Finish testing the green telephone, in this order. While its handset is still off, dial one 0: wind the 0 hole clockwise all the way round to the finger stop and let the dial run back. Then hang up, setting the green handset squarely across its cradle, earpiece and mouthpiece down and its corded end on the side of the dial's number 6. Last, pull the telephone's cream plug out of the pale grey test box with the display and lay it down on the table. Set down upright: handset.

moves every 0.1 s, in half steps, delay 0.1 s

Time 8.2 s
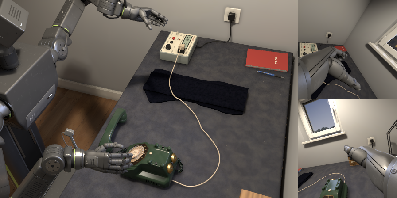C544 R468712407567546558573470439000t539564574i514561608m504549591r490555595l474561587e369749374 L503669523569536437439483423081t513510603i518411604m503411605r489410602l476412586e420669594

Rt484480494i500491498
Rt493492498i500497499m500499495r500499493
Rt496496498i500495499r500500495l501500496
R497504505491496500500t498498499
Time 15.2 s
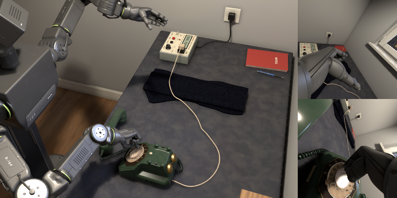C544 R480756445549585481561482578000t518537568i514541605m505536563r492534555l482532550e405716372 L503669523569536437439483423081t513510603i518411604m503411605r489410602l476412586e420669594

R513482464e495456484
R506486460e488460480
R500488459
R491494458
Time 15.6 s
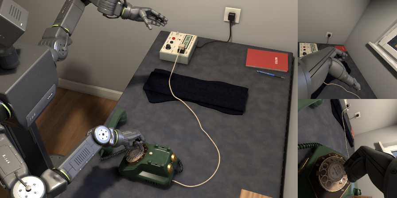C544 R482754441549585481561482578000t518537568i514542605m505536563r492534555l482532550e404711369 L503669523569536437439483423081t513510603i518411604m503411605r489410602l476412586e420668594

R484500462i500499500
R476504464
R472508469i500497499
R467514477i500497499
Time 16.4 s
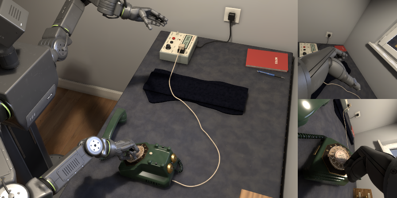C544 R475756431550585481561482578000t518537568i514541605m505536563r492534555l482532550e394711362 L503669523569536437439483423081t513510603i518411604m503411605r489410602l476412586e420669594

R468520517i500497499
R474518522
R479516525
R487514525
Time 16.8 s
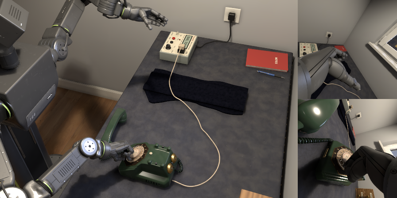C544 R470759434549585481561482577000t518537568i515540604m505536563r492534555l482532550e393714363 L503669523569536437439483423081t513510603i518411604m503411605r489410602l476412586e420669594

R490510522
R494506515i500499500
R495502509
R492492502
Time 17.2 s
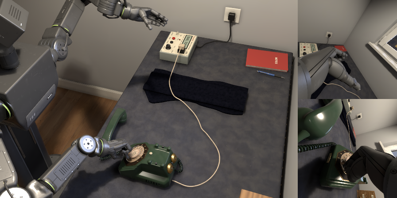C544 R469761437550585481561482577000t518537568i515538604m505536563r492534555l482532550e394716364 L503669523569536437439483423081t513510603i518411604m503411605r489410602l476412586e420669594

R484478500
R470454504i500501500
R463436509
R468446508
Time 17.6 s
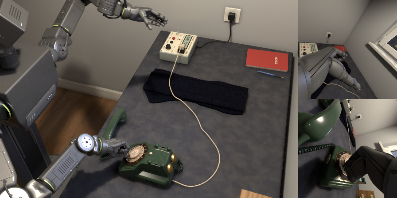C544 R466757437549585481561482578000t518537568i515538604m505536563r492534555l482532550e393713363 L503669524569536437439483423081t513510603i518411604m503411605r489410602l476412586e420669594

R481466506i499503501
Ri499504501
R496496500i500501501
Ri500501500
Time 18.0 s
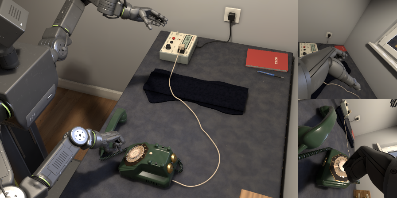C544 R463751438549585481561482578000t518537568i515539604m505536563r492534555l482532550e393711362 L503669523569536437439483423081t513510603i518411604m503411605r489410602l476412586e420669594

hold
hold
Ri500499500
hold
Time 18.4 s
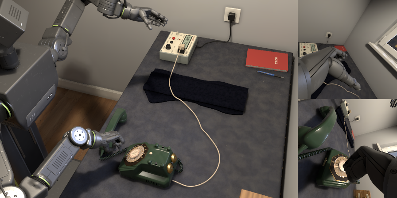C544 R463751438549585481561482578000t518537568i515540604m505536563r492534555l482532550e393711362 L503669523569536437439483423081t513510603i518411604m503411605r489410602l476412586e420668594

Ri500499500
Ri500501500
hold
hold
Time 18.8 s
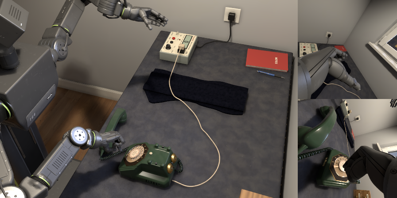C544 R463751438549585481561482578000t518537568i515539604m505536563r492534555l482532550e393711362 L503669523569536437439483423081t513510603i518411604m503411605r489410602l476412586e420668594

hold
Rt500501501i499504501
Rt499500513i499516504m500501509r500499504l500500501
Rt497486531i499530504m499512529r499501521l501498512
Rt496462534i501540501m498531539r498523542l499509533
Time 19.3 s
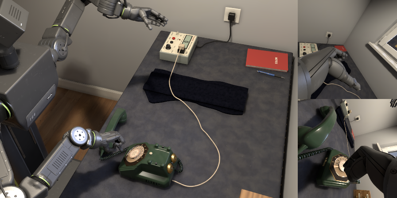C544 R463751438549585481561482578000t517537575i514546606m505536569r492533558l482532551e393711362 L503669523569536437439483423081t513510603i518411604m503411605r489410602l476412586e420668594

Rt496456522i503535498m499548531r498546542l494536539
Rt498466506i502525496m500536514r499554523l494553523
Rt499484498i503514496m500523501r500532505l496545503
Rm500511499r500516498l500520495
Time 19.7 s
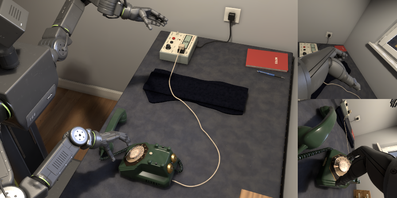C544 R463751438549585481561482578081t513492604i516586605m503583606r490584604l476579590e393711362 L503669523569536437439483423081t513510603i518411604m503411605r489410602l476412586e420668594

Ri501503499r500506499l501509496
hold
R496500503502500501500t500499500
R493502508506498506500
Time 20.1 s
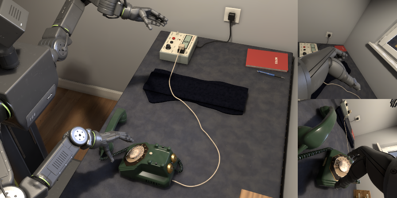C544 R463751438549585481561482577081t513490603i517588605m503590605r490590603l477586587e393711362 L503669523569536437439483423081t513510603i518411604m503411605r489410602l476412586e420668594

R490506518512498511500
R485508528517496519500
R479510539523496524500e515492506
R472508546528494531500e519488508
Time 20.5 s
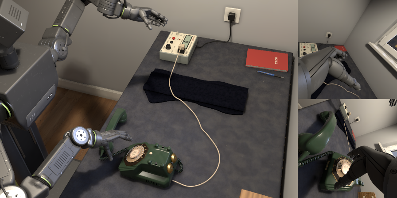C544 R461753442542590489561481577081t513489603i517588605m503590605r490590603l477586587e394711363 L503669523569536437439483423081t513510603i518411604m503411605r489410602l476412586e420669594

R468506553534494537500e519488508
R462500561540496543500e521490512
R457492570547496548500e523488512
R456482576551498553500e526486514
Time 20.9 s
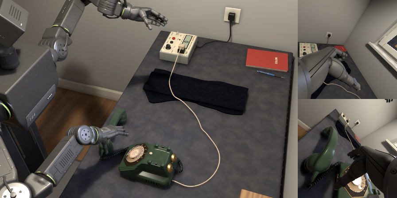C544 R456754451524597506563479575081t513489603i517588605m503590605r490590603l477586587e397710364 L503669523569536437439483423081t513510603i518411604m503411605r489410602l476412586e420669594

R458470582557502558500e530482516
R458456584563506564500e531482519
R465440586567510569500e531482519
R475424584570514572500e531482519
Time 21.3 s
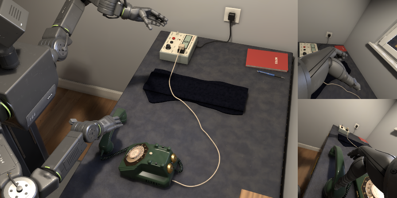C544 R448749465493593537571479568081t513489603i517588605m503590605r490590603l477586587e401707366 L503669523569536437439483423081t513510603i518411604m503411605r489410602l476412586e420669594

R487410582573520579500e535476524
R504398575573528583500e533476523
R524392568576536587500e535478528
R548390558574542590500e535474528
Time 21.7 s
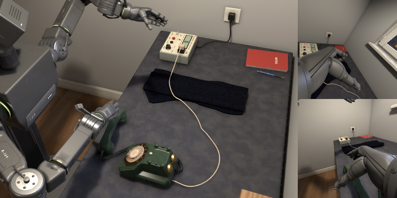C544 R446731481463554575587492549081t513489603i517588605m503590605r490590603l477586587e408702371 L503669523569536437439483423081t513510603i518411604m503411605r489410602l476412586e420669594

R568394546573548592500e536474534
R591404534570556597500
R609418518564562599500
R621440504561568602500e533468536
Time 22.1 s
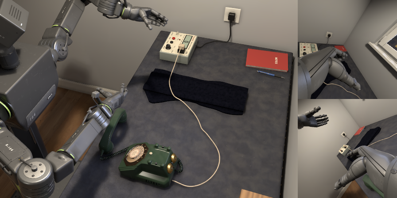C544 R460713489473502596593527525081t513489603i517588605m503590605r490590603l477586587e414697376 L503669523569536437439483423081t513510603i518411604m503411605r489410602l476412586e420668594

R626464491555572603500e529470534
R625492480548576604500e531472540
R617520470540578606500e530470541
R601544462535578606500e526464539
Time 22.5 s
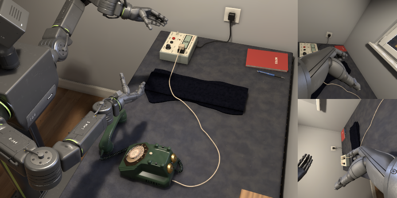C544 R482708486522471593570571505081t513489603i517588605m503590605r490590603l477586587e419692382 L503669523569536437439483423081t513510603i518411604m503411605r489410602l476412586e420668594

R580566457528578607500e526462544
R556578456522578606500e523458542
R529588455515576606500e522460544
R500592459510572606500e521462546
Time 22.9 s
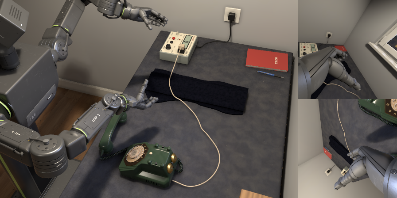C544 R496721479571488569518598498081t513489603i517588605m503590605r490590603l477586587e422686389 L503669523569536437439483423081t513510603i518411604m503411605r489410602l476412586e420668594

R474590465507568604500e519466545
R450582470503562602500e515464543
R430572478499556598500e514466542
R415556485497550594500e512470541
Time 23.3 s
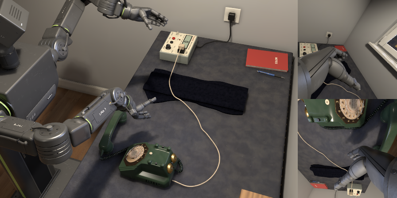C544 R492735473586527543468595503081t513489603i517588605m503590605r490590603l477586587e424682394 L503669523569536437439483423081t513510603i518411604m503411605r489410602l476412586e420668594

R405542494497546589500e512474541
R399528502496540587500e509476537
R400514507495536579500e509478537
R402502512495530575500e509482534
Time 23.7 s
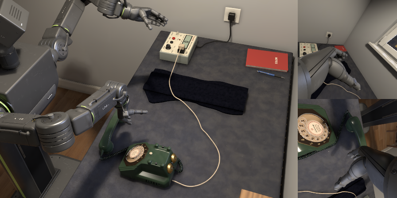C544 R475743471567572520426565516081t513489603i517588605m503590605r490590603l477586587e426676401 L503669523569536437439483423081t513510603i518411604m503411605r489410602l476412586e420668594

R408492514498526567500e506484531
R416486516499520561500e505486528
R425482516498516554500e504488525
R437478516497514546500e504490523
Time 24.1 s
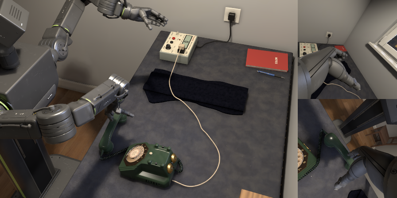C544 R460743473539591511410536526081t513489603i517588605m503590605r490590603l477586587e427673405 L503669523569536437439483423081t513510603i518411604m503411605r489410602l476412586e420668594

R447478514498512538500e504494518
R459482512500508530500e502496513
R468486508501506523500e501496510
R479490505e502498508
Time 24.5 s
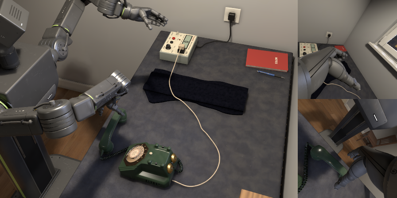C544 R452740475522597508407518531081t513489603i517588605m503590605r490590603l477586587e427672408 L503669523569536437439483423081t513510603i518411604m503411605r489410602l476412586e420668594

hold
hold
hold
hold
R499528497t500503501i500497501m500497500r500498500l500497502
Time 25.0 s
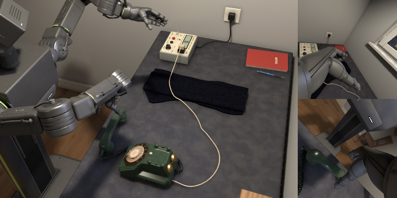C544 R451739476519598508406515532081t513489603i517588605m503590605r490590603l477586587e427671408 L503669523569536437439483423081t513510603i518411604m503411605r489410602l476412586e420668594

R499554497t500508501i500492501m500491500r500492500l500493504
R499576497500498500500t500511501i500488500m500488500r500489500l500490505e516544509
R501576498t500512500m500488500r500489499l500492503e515542510
R499572497t500504500i500495498m500495500r500491500l500496501e513540509
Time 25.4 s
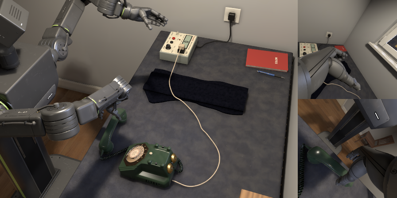C544 R451749475519598509406515531064t513501605i517575606m503578605r490578602l477576591e429677409 L503669523569536437439483423081t513510603i518411604m503411605r489410602l476412586e420668594

R498562499t500505500i500500499m500495500r500496500l500499500e511546504
R496542498t500505500i500498500m500499500r500497500
Rt501519499i500491500m500495500
Rt500503500i500497500m500499500
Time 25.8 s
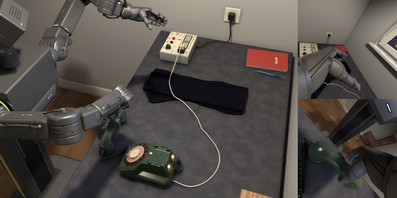C544 R451757475519598509406515531051t513509605i517572605m503574605r490573602l478572592e430683409 L503669523569536437439483423081t513510603i518411604m503411605r489410602l476412586e420668594

Rt500497500i500501500m500499500
Rt499492500
hold
Rt500505500i500494500m500495500r500495500l499499499
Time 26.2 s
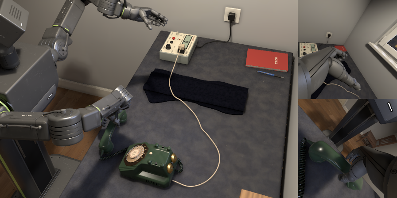C544 R451757475519598509406515531054t513507604i517573605m503573605r490573602l478572592e430683409 L503669523569536437439483423081t513510603i518411604m503411605r489410602l476412586e420668594

Rt500505500i500494500l499499499
Rt500505500i500495500m500495500r500495500l499499499
Rt500504500i500495500m500495500r500495500l499501499
Rt500504500i500495500m500495500r500495500l499502498
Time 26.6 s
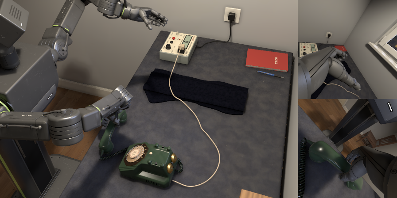C544 R451757475519598509406515531042t513512605i517566605m503567605r490567602l478568594e430683409 L503669523569536437439483423081t513510603i518411604m503411605r489410602l476412586e420668594

Rt500504500i500495500m500495500r500495500l499504498
Rt500504500i500495500m500495500r500495500l500507498
Rt500504500i500495500m500495500r500495500l500506499
Rt500504500i500495500m500495500r500495500
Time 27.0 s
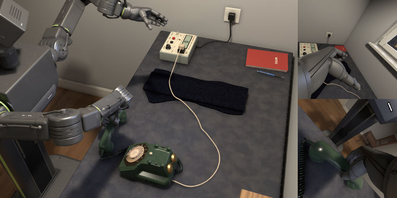C544 R451757475519598509406515531031t513516605i517560605m504560605r490560602l477575592e430683409 L503669523569536437439483423081t513510603i518411604m503411605r489410602l476412586e420668594

Rt500499500i501500500m500495500r500495500
Rt500502500i500499500m500499500r500494500l500499500
Rt501517496i500492498m500497499r499496500
Rt503532489i499485495m500494497r500497499l500498501
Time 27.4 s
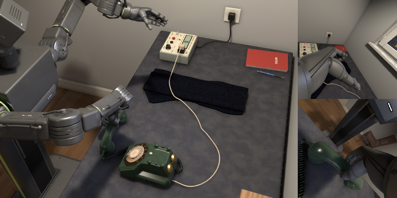C544 R451757475519598509406515531029t512516605i518557605m504558606r490556603l477574592e430683409 L503669523569536437439483423081t513510603i518411604m503411605r489410602l476412586e420668594

Rt504538484i499481493m500490496r500493498l500497501
R498488499500506500500r501492497l500498501
R497466501500514500500i500480493m501488496
R496446500500522500500
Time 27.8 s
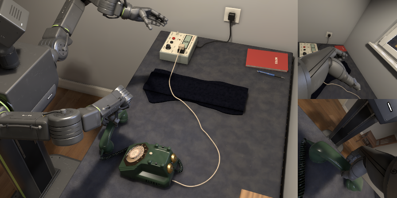C544 R451756475519598508407515533026t513519604i517557605m503557605r489556602l477573592e430682409 L503669523569536437439483423081t513510603i518411604m503411605r489410602l476412586e420668594

R495432502500526500500l500501500e484452484
R494438499500524500500r500494498e486458488
R496458500
hold
